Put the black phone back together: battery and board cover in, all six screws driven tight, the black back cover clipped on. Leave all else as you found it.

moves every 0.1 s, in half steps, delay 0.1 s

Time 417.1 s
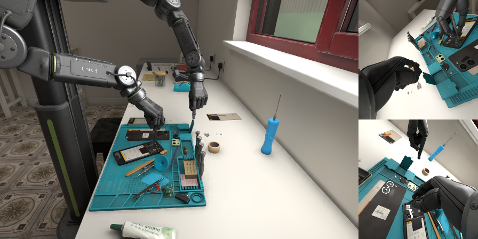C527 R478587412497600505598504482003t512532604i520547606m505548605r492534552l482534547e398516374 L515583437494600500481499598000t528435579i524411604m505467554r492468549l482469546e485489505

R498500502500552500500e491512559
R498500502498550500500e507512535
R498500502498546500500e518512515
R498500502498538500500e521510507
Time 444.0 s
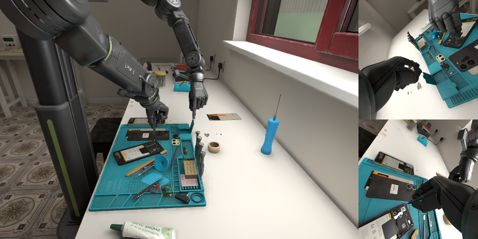C527 R478585411494600499543504590003t512532604i520547606m505548605r492534552l482534547e449493338 L515583437495600500481499598000t528435579i524411604m505467554r492468549l482469546e485489505

hold
R497498504500482500500
R497498506500462500500
R497498506500444500500
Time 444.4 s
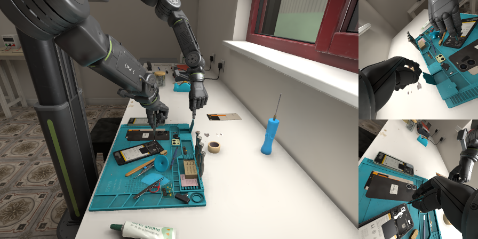C527 R478585411494600499539504592003t512532604i520547606m505548605r492534552l482534547e452492339 L515583437495600500481499598000t528435579i524411604m505467554r492468549l482469546e485489505

R497498504500434500500e633442541
R500500498498432500500e637436554
R503500492496434499500
R505498493496438499500
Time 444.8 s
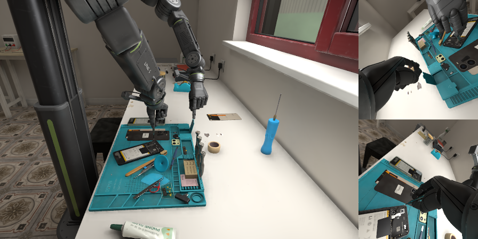C527 R478586412495600497505503600003t512532604i520547606m505548605r492534552l482534547e472483345 L516583437494600500481499598000t528435579i524411604m505467554r492468549l482469546e485488505

R502496498498440500500
R497494504502436500500
R497496504502426500500 L496498501
R497498504502418500500
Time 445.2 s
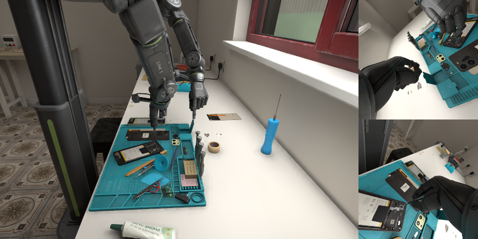C527 R479586411497600495471504596003t512532604i520547606m505548605r492534552l482534547e475484348 L515583437495600500481499598000t528435579i524411604m505467554r492468549l482469546e486488505

R499498504500420500500
R499498504500432500500
R497498504500456500500
R498498502
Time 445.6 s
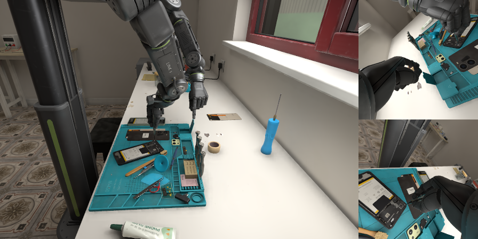C527 R479585411499600495434504575003t512532604i520547606m505548605r492534552l482534547e478486353 L515583437494600500481499598000t528435579i524411604m505467554r492468549l482469546e485488505

hold
hold
hold
hold
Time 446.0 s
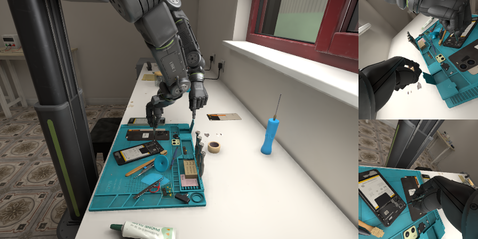C527 R478585411499600495430503571003t512532604i520547606m505548605r492534552l482534547e478486354 L515583437495600500481499598000t528435579i524411604m505467554r492468549l482469546e485488505

hold
R498498502498486500500
R498498502498470500500
R497500504500452500500
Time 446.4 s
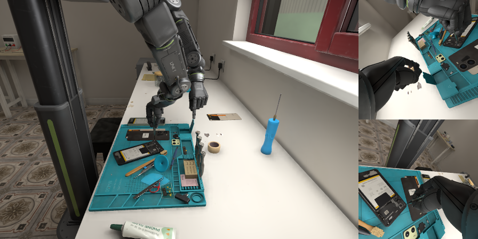C527 R479585411500600494428504569003t512532604i520547606m505548605r492534552l482534547e479486355 L515583437494600500481499598000t528435579i524411604m505467554r492468549l482469546e485488505

R497500504500438500500e529502545
R497500506500424500500
R497498504500412500500
R497498504498400500500e539500575
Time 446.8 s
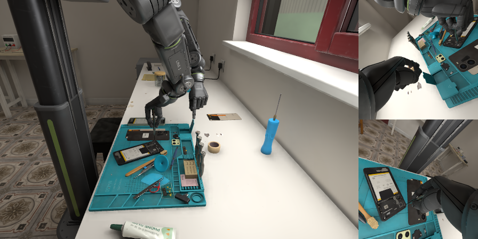C527 R479586412502600495408504540003t512532604i520547606m505548605r492534552l482534547e484487362 L515583437494600500481499598000t528435579i524411604m505467554r492468549l482469546e485488505

R495498503498394500500
R497498504498394500500
R495498503500398500500
R496498501500406500500e524496567
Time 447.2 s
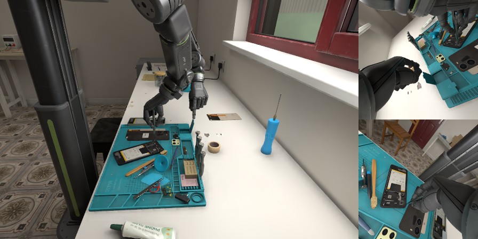C527 R478586412504600497401504484003t512532604i520547606m505548605r492534552l482534547e489487374 L515583437494600500481499598000t528435579i524411604m505467554r492468549l482469546e485488505

R496498501500418500500
R498498502498432500500
R498498502498444500500
R498498502498464500500
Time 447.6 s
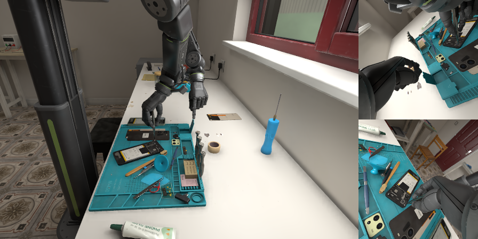C527 R478586412505600499419504442003t512532604i520547606m505548605r492534552l482534547e492486382 L515583437494600500481499598000t528435579i524411604m505467554r492468549l482469546e485488505

hold
hold
hold
hold
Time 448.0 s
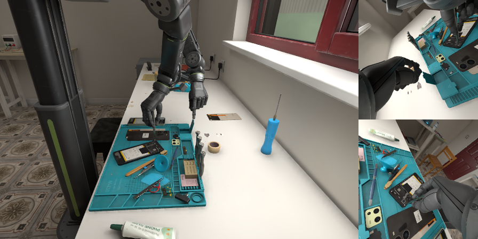C527 R478585413506600499426504433003t512532604i520547606m505548605r492534552l482534547e492486383 L515583437494600500481499598000t528435579i524411604m505467554r492468549l482469546e485488505

R498500500500500500500
hold
hold
hold
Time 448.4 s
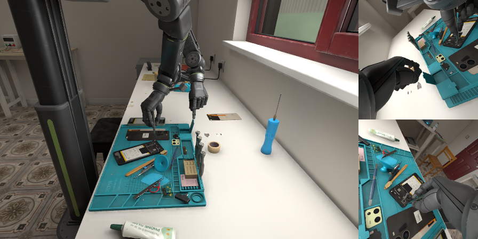C527 R478586412505600499426503433003t512532604i520547606m505548605r492534552l482534547e492486383 L515583437494600500481499598000t528435579i524411604m505467554r492468549l482469546e485488505

R500500498502500502500
R503502496503500505500
R503502496503500507500
R500502498
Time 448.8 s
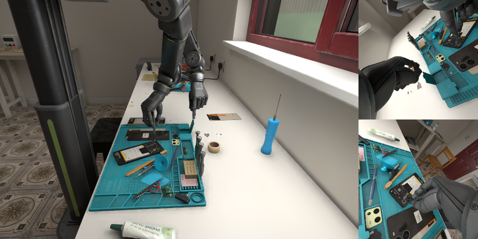C527 R478586412504600500426503433003t512532604i520547606m505548605r492534552l482534547e492486383 L515583437494600500481499598000t528435579i524411604m505467554r492468549l482469546e485488505

hold
hold
hold
hold
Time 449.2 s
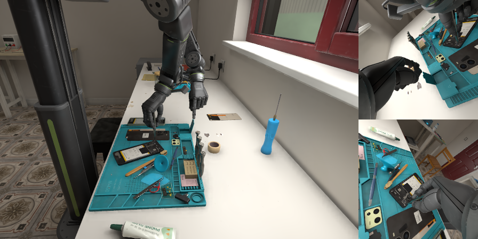C527 R479586412502600501426502433003t512532604i520547606m505548605r492534552l482534547e492486383 L515583437494600500481499598000t528435579i524411604m505467554r492468549l482469546e485488505

hold
hold
hold
hold
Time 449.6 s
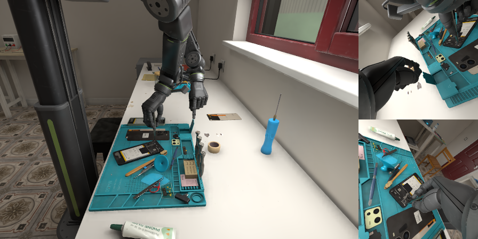C527 R479586412502600501426502433003t512532604i520547606m505548605r492534552l482534547e492486383 L515583437494600500481499598000t528435579i524411604m505467554r492468549l482469546e485488505

hold
hold
hold
hold
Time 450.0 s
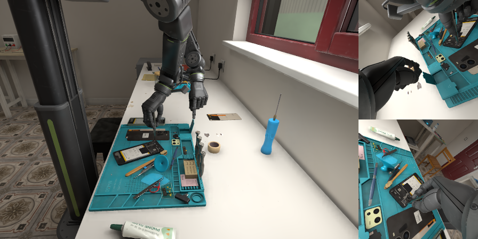C527 R479586412502600501426502433003t512532604i520547606m505548605r492534552l482534547e492486383 L515583437494600500481499598000t528435579i524411604m505467554r492468549l482469546e485488505

hold
hold
hold
hold
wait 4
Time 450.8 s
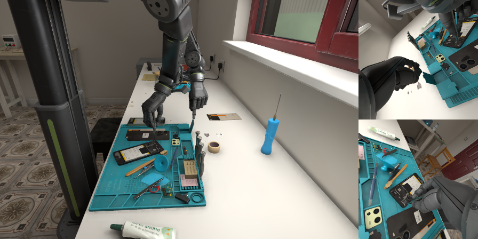C527 R479586412502600501426502433003t512532604i520547606m505548605r492534552l482534547e492486383 L515583437494600500481499598000t528435579i524411604m505467554r492468549l482469546e485488505

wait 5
R498500502
hold
hold
hold
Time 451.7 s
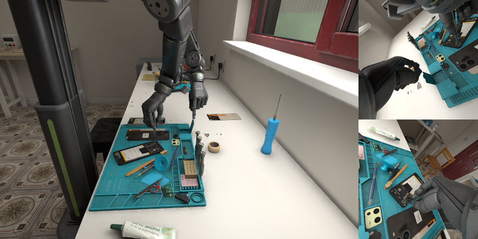C527 R479586412502600501426502433003t512532604i520547606m505548605r492534552l482534547e492486383 L515583437494600500481499598000t528435579i524411604m505467554r492468549l482469546e485488505

hold
hold
hold
hold
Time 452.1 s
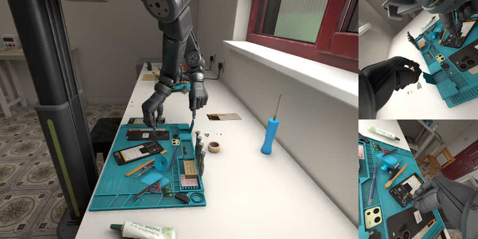C527 R479586412502600501426502433003t512532604i520547606m505548605r492534552l482534547e492486383 L515583437494600500481499598000t528435579i524411604m505467554r492468549l482469546e485488505

hold
hold
R498496500
hold
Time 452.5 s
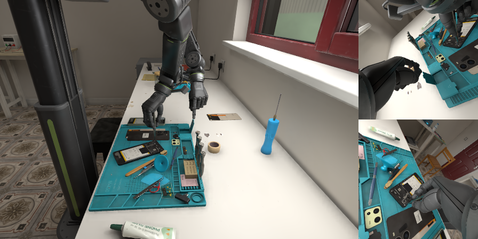C527 R479586412502600501426502433003t512532604i520547606m505548605r492534552l482534547e492486383 L515583437494600500481499598000t528435579i524411604m505467554r492468549l482469546e485488505

hold
hold
hold
hold
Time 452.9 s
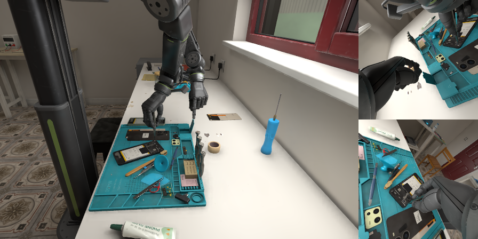C527 R479586412502600501426502433003t512532604i520547606m505548605r492534552l482534547e492486382 L515583437494600500481499598000t528435579i524411604m505467554r492468549l482469546e485488505

hold
R498500502
hold
hold
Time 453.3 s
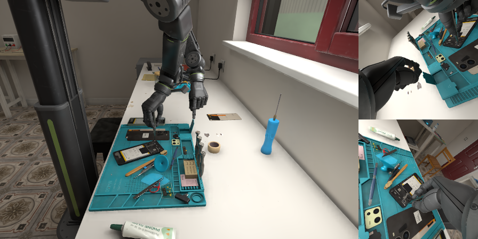C527 R479586412502600501426502433003t512532604i520547606m505548605r492534552l482534547e492486383 L515583437494600500481499598000t528435579i524411604m505467554r492468549l482469546e485488505

hold
hold
R498500502
hold
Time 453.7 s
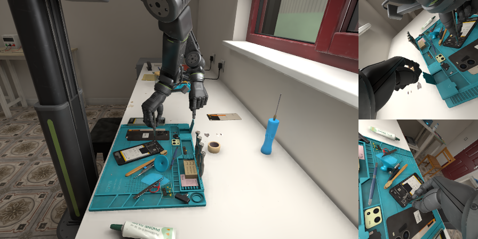C527 R478586412502600501426502433003t512532604i520547606m505548605r492534552l482534547e492486383 L515583437494600500481499598000t528435579i524411604m505467554r492468549l482469546e485488505

hold
hold
hold
hold
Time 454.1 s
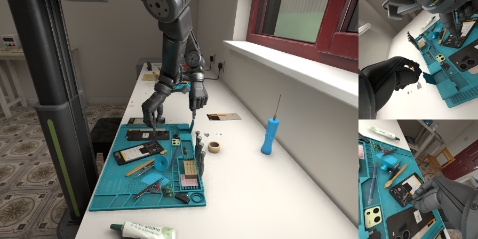C527 R478586412502600501426502433003t512532604i520547606m505548605r492534552l482534547e492486383 L515583437494600500481499598000t528435579i524411604m505467554r492468549l482469546e485488505

hold
hold
hold
R500498498
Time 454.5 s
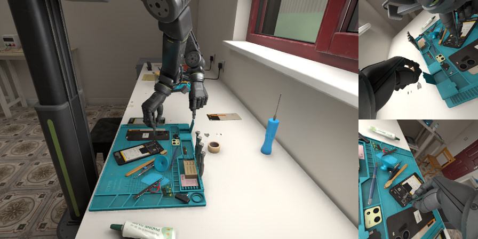C527 R478586412502600501426502433003t512532604i520547606m505548605r492534552l482534547e492486383 L515583437494600500481499598000t528435579i524411604m505467554r492468549l482469546e485488505

hold
hold
hold
hold
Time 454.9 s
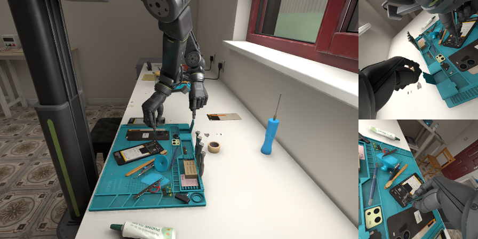C527 R479586412502600501426502433003t512532604i520547606m505548605r492534552l482534547e492486383 L515583437494600500481499598000t528435579i524411604m505467554r492468549l482469546e485488505

hold
hold
hold
hold
